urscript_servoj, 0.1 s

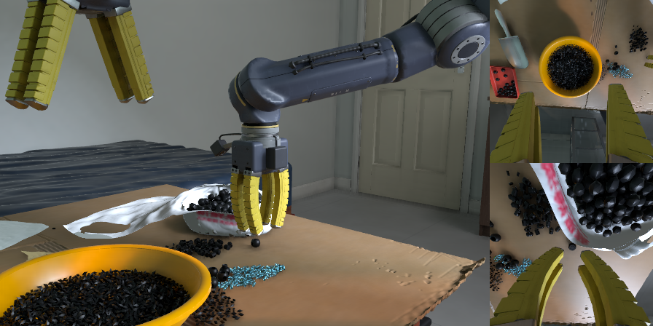R joints 47 0 -66 49 72 -93 83, 619 11 47, -2 0 -100, -17 -99 0, 28. L joints 52 44 -52 89 105 -121 77, 616 361 275, 0 0 -100, 4 -100 0, 110. Camera 178 694 306, 56 -81 -18, -82 -57 0
servoj([0.8253, -0.0036, -1.1509, 0.8531, 1.2566, -1.6274, 1.4430]) # right
rq_move(190) # right
servoj([0.9055, 0.7724, -0.9154, 1.5538, 1.8250, -2.1033, 1.3526]) # left
rq_move(0) # left

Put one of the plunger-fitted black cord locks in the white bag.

servoj([0.8171, -0.0265, -1.1538, 0.7807, 1.2277, -1.5645, 1.3882]) # right
rq_move(192) # right
